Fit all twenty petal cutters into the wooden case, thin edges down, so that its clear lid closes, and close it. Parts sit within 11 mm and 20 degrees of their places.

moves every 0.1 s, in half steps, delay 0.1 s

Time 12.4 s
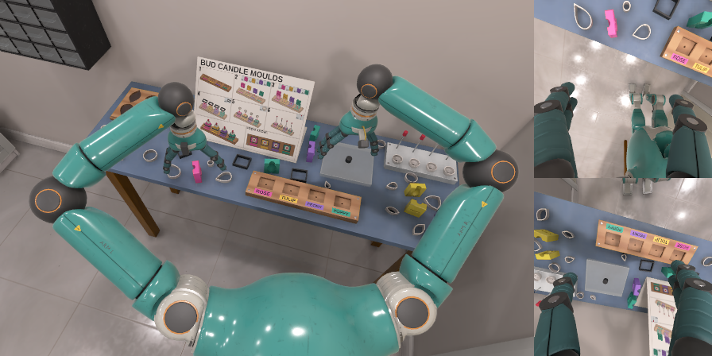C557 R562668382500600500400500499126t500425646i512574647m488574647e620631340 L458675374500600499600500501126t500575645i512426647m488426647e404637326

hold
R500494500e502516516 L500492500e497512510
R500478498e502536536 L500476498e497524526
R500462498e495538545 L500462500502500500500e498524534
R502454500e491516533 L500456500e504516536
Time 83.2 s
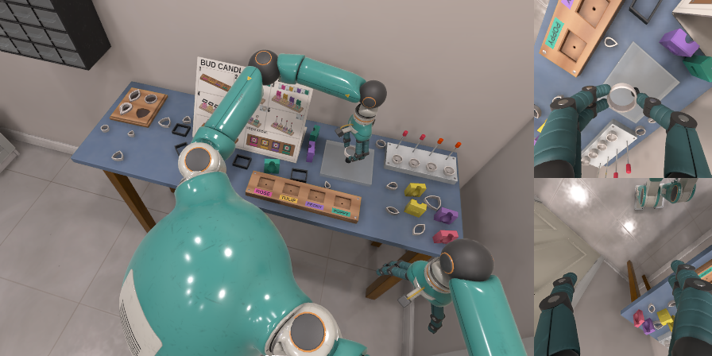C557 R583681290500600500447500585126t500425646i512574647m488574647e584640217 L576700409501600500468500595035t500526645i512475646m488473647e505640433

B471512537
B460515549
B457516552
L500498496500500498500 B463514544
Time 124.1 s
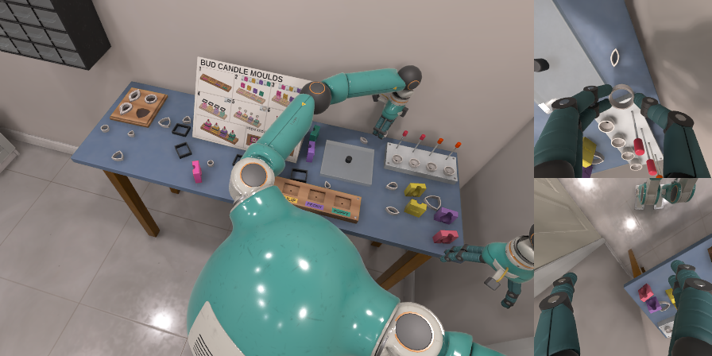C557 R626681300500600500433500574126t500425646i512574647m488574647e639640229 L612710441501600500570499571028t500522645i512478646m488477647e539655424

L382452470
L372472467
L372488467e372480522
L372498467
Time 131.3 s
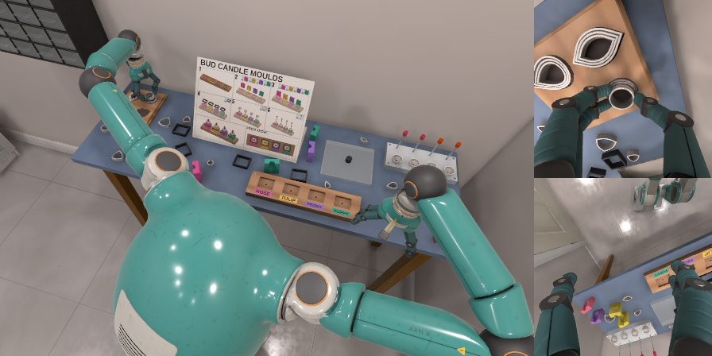C557 R578681326500600500424500565126t500425646i512574647m488574647e600641258 L390723498500600500570500571028t500522645i512478646m488477647e390649425

hold
hold
L500500500t500496499i500503500m500504499
L500502500t500499500i500501500m500501500
L500500500t500502500i500499500m500498500
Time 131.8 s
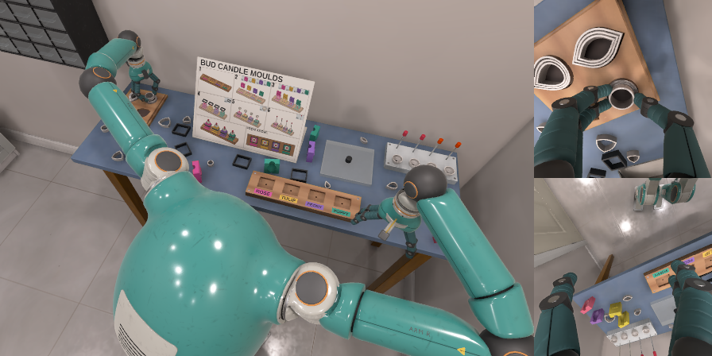C557 R578681326500600500424500565126t500425646i512574647m488574647e600641258 L390723498500600500570500571028t500523645i512478646m488477647e390650425

Lt500503500i500497500m500497500
L500496500t500504500i500496500m500496500
L500490500t500506500i500494500m500495500
L500472500i500496500
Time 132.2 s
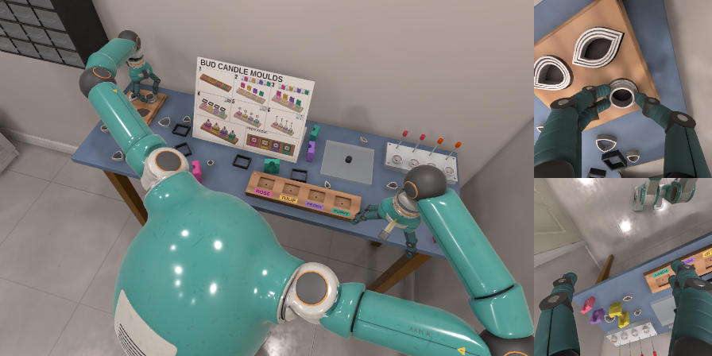C557 R578681326500600500424500565126t500425646i512574647m488574647e600641258 L390723498500600500570500571034t500526646i512475646m488474647e390650425

L502452496
L510426481i500499500
L522408463
L538414440
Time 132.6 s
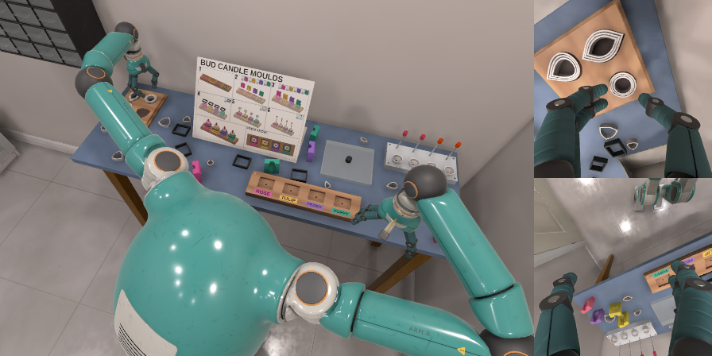C557 R578681327500600500424500565126t500425646i512574647m488574647e600641258 L391713496500600500570500571042t500531646i512471646m488471647e388647422

L554434418e449492439
L570456402
L580478397
L588492396498500500500
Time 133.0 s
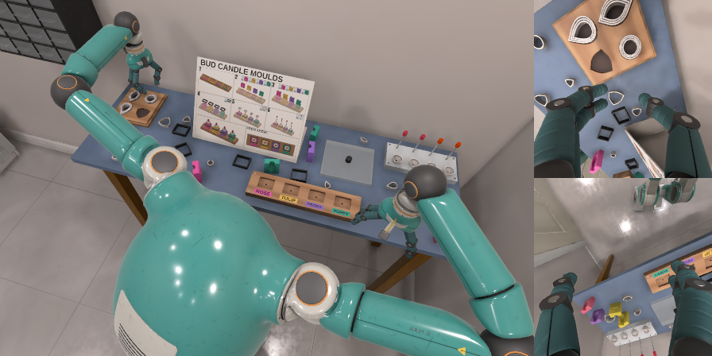C557 R578681326500600500424500565126t500425646i512574647m488574647e600640258 L402698480500600501570499571043t500531646i512471646m488471647e378645409

L598498399e483502472
L607502412e496506496
L615502424e512502521
L622502433e526498541
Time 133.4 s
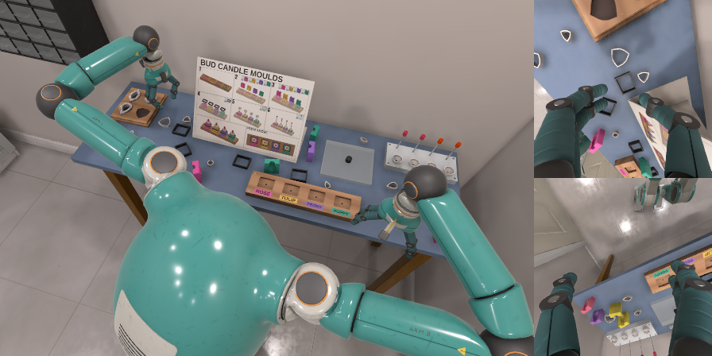C557 R578681326500600500424500565126t500425646i512574647m488574647e600640258 L422696459499600501570500571043t500531646i512471646m488471647e374645402

L626502438e540498558
L625502443e551498567
L623502443
L619500443
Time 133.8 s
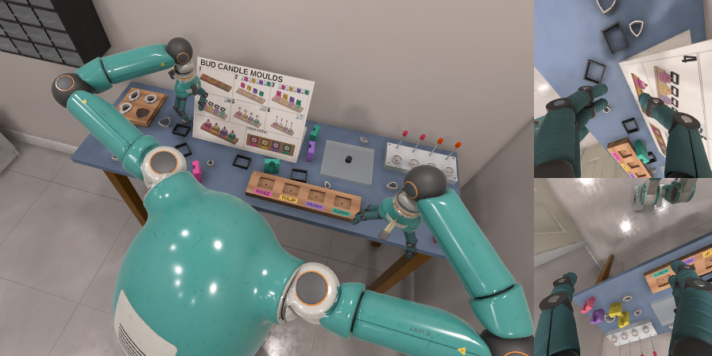C557 R578681326500600500424500565126t500425646i512574647m488574647e600640258 L448697446499600500570500571043t500531646i512471646m488471647e381644414

L607500448
L592502456
L577506464
L554512476
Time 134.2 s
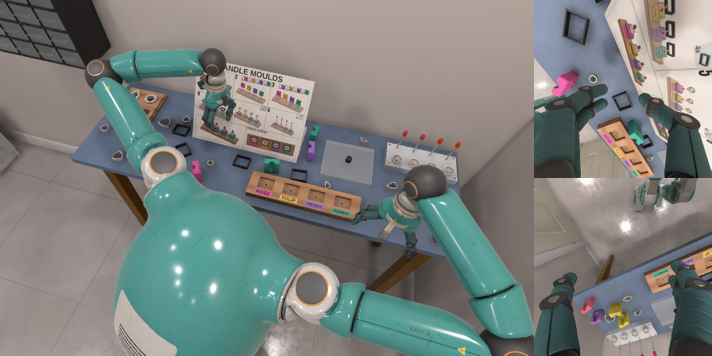C557 R578681326500600500424500565126t500425646i512574647m488574647e600640258 L472697435500600500570500571043t500531646i512471646m488471647e398644429

L535518484
L515514492
hold
hold
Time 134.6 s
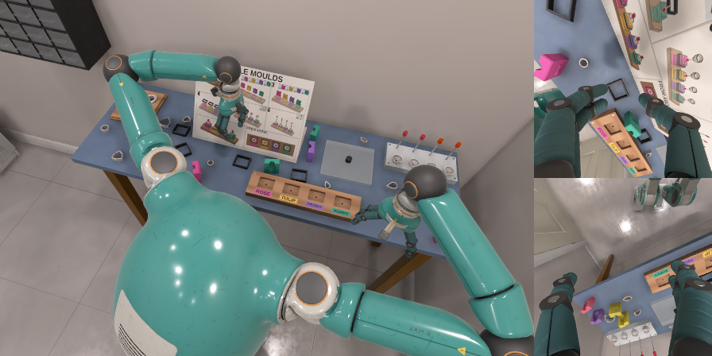C557 R578681326500600500424500565126t500425646i512574647m488574647e600640258 L480700431500600500570500571043t500531646i512471646m488471647e405645434

hold
B501498498
B505493492
B510487483
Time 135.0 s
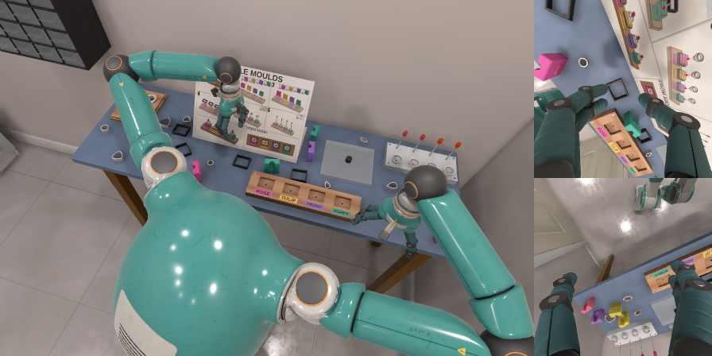C557 R578681326500600500424500565126t500425646i512574647m488574647e601640257 L481700431500600500571500571043t500531646i512471646m488471647e406645434

B514480475
B517474468
B520469462
B523466457
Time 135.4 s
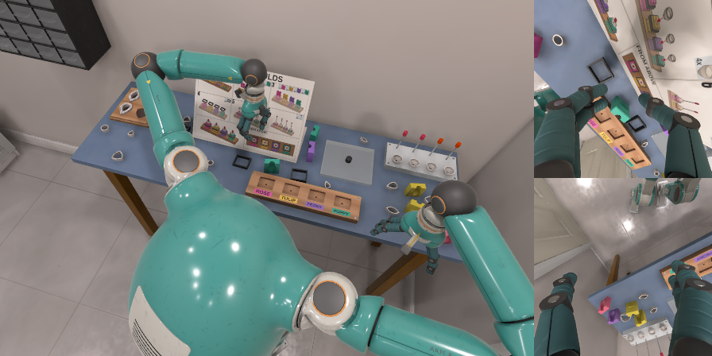C557 R590681316500600500429500571126t500425646i512574647m488574647e606640248 L502700428500600499576500565043t500531646i512471646m488471647e424645437

B524465456
B523466457
B522467459
B520470462
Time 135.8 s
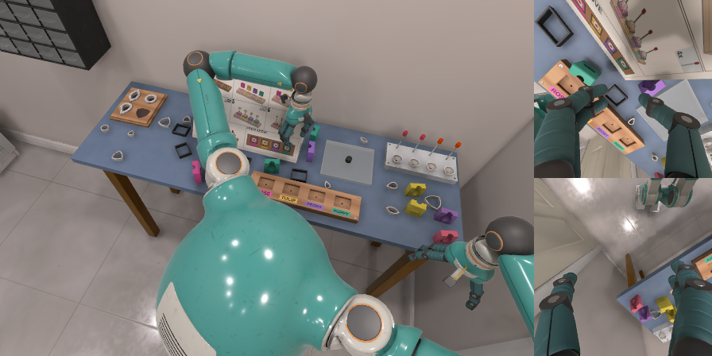C557 R609681298500600500439500579126t500425646i512574647m488574647e615640228 L536700421500600499584500554043t500531646i512471646m488471647e459645439

B517475467
B513480475
B509487483
B505494492
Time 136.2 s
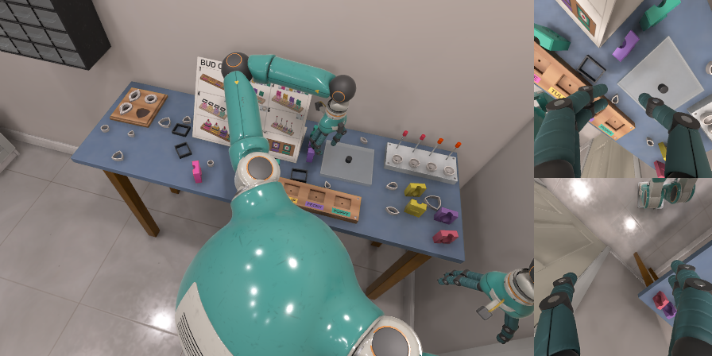C557 R619681284500600500447500585126t500425646i512574647m488574647e620640212 L558700413500600500589500546043t500531646i512471646m488471647e485645438

hold
L498500502
hold
hold
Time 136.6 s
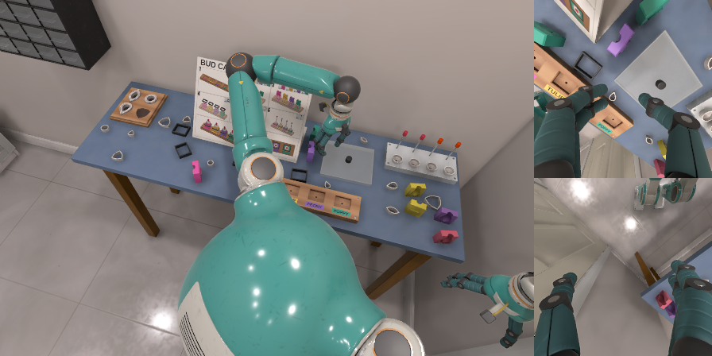C557 R620681283500600500447500585126t500425646i512574647m488574647e620640210 L559700412500600499589500546043t500531646i512471646m488471647e489645438

hold
hold
hold
L519502492t500506500i500494500m500494500
L544504483t500508500i500492500m500492500
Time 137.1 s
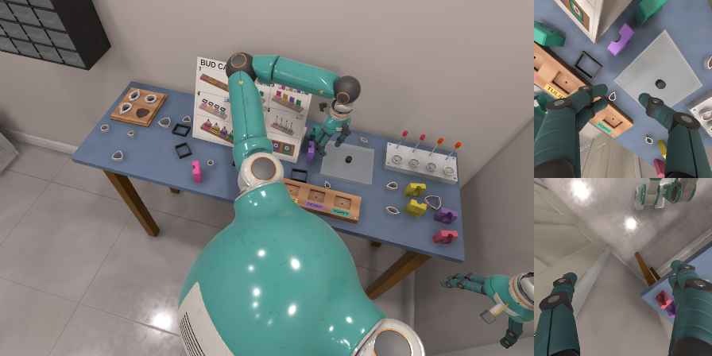C557 R620681283500600500447500585126t500425646i512574647m488574647e620640210 L559700412500600500589500546043t500531646i512471646m488471647e489645438

L574506476500498500500
L595508468
L612512460500496500500
L622512457500494500500e631512482
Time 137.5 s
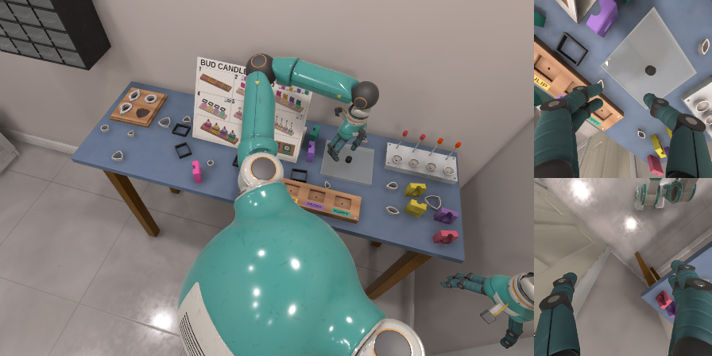C557 R620681283500600500447500585126t500425646i512574647m488574647e620640210 L574701407500600499589500546057t500538646i512464646m488463647e506648439

L624512457500494498500e629510468
L626512457500494498500e624506457
L624512457500492498500e615512450
L626512455502492498500e614512438
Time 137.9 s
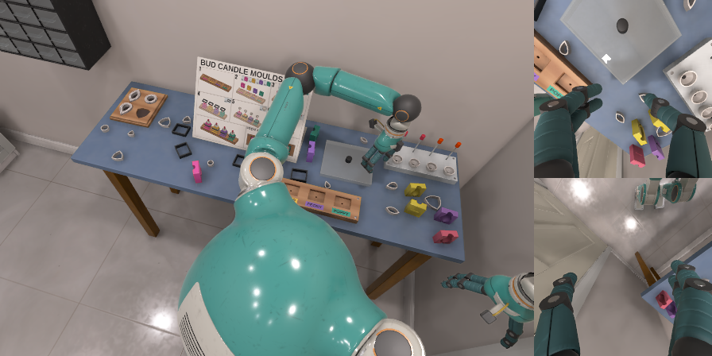C557 R620681283500600500447500585126t500425646i512574647m488574647e620640210 L600704398499600499586501550058t500538646i512463646m488463647e534650433

L624512457502494498500
L622512457500494498500
L618512459500494498500
L613514462500494498500
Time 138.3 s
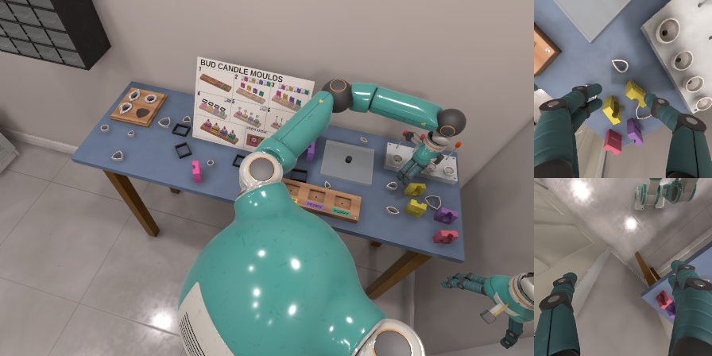C557 R620681283500600500447500585126t500425646i512574647m488574647e620641210 L627707388499600499584501555058t500538646i512463646m488463647e559653417

L599518465500496498500
L580524474
L553536484502498498500
L527546493
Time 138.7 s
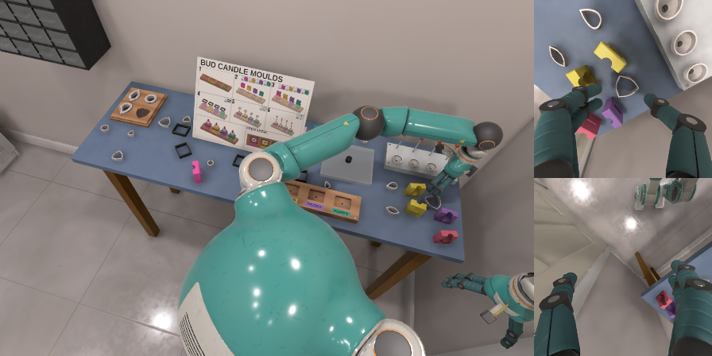C557 R620681282500600500447500585126t500425646i512574647m488574647e620641210 L648711381499600499582501557058t500538646i512463646m488463647e575656394

L512542499
L506530501500500498500
L502516502
L500508500
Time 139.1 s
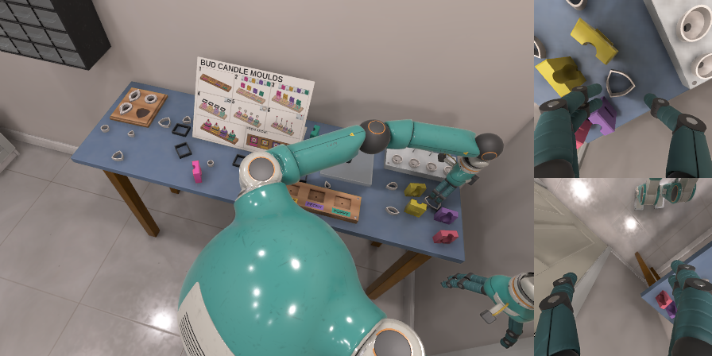C557 R620681283500600500447500585126t500425646i512574647m488574647e620641210 L652719380500600500582500558058t500538646i512463646m488463647e578661389

hold
L500502500
hold
hold
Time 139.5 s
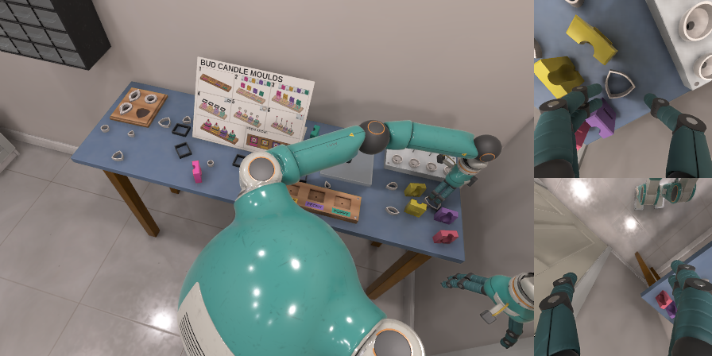C557 R620681283500600500447500585126t500425646i512574647m488574647e620641210 L652720380500600500581500558058t500538646i512463646m488463647e578662390

hold
L498514500
L498524500
L496524500500502500500
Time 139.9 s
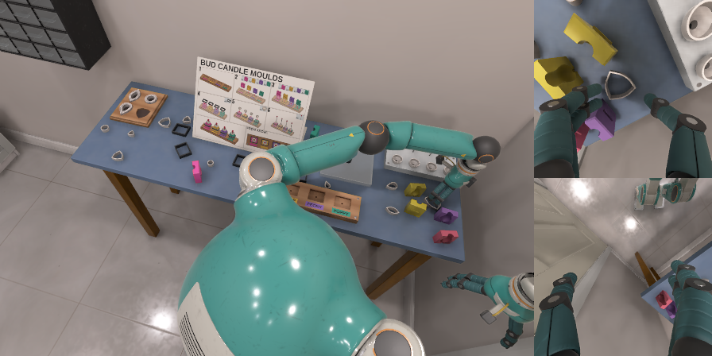C557 R620681282500600500447500585126t500425646i512574647m488574647e620641210 L652722380500600500581500558058t500538646i512463646m488463647e578662390

L498514498
L496514500500502500500
L496518500
L498522500500502500500
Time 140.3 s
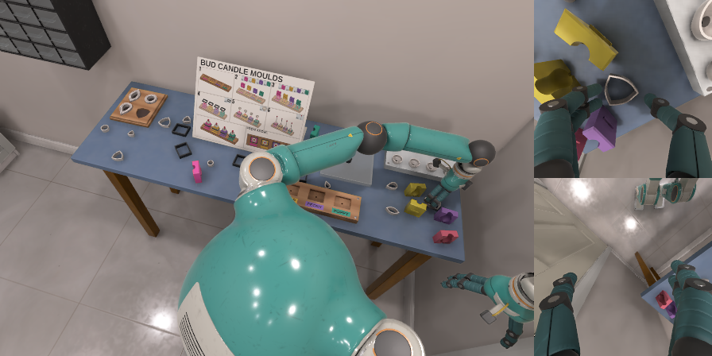C557 R620681282500600500447500585126t500425646i512574647m488574647e620641210 L651726380500600500582500557058t500538646i512463646m488463647e577664391

L500520500
L500516500
L500512500
hold
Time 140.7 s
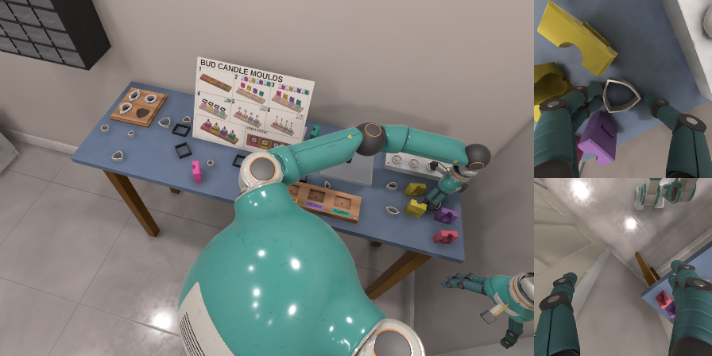C557 R620681283500600500447500585126t500425646i512574647m488574647e620641210 L651730380500600500583500556058t500538646i512463646m488463647e577666392

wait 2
Lt500495500i500505500m500505500
hold
Lt500495500i500505500m500505500
Lt500495500i500505500m500505500
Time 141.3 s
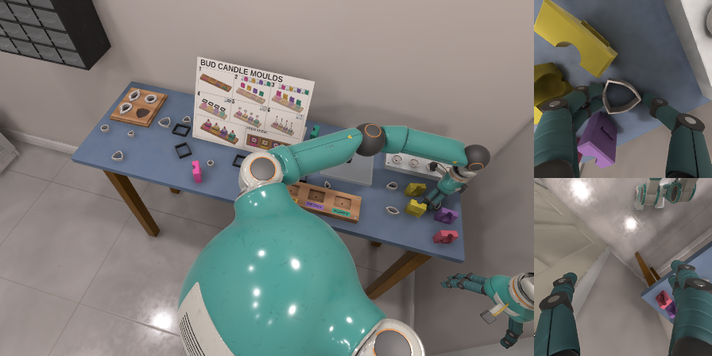C557 R620681283500600500447500585126t500425646i512574647m488574647e620641210 L651730380500600500583500556052t500535646i512466647m488466647e577667392

Lt500498500i500501500m500501500
Lt500496499i500502499m500503499
hold
Li500503499m500504499
Li500503500
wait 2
L500480500
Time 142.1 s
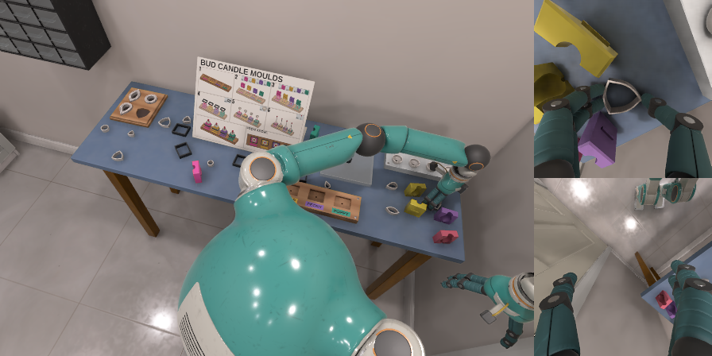C557 R620681283500600500447500585126t500425646i512574647m488574647e620641210 L651730380500600500583500556050t500534645i512467646m488467647e577667392

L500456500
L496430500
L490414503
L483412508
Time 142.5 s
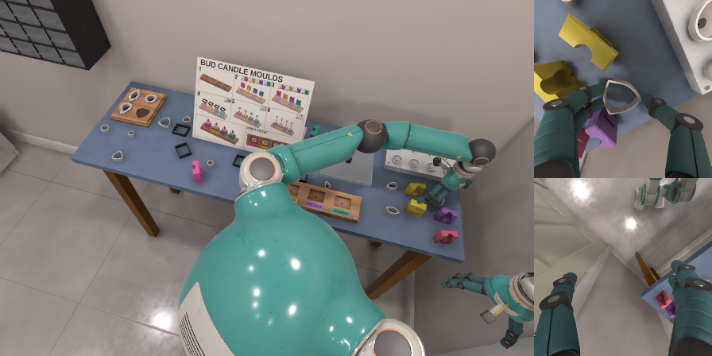C557 R620681283500600500447500585126t500425646i512574647m488574647e620641210 L651722380500600500583500556050t500534645i512468646m488467647e577662392

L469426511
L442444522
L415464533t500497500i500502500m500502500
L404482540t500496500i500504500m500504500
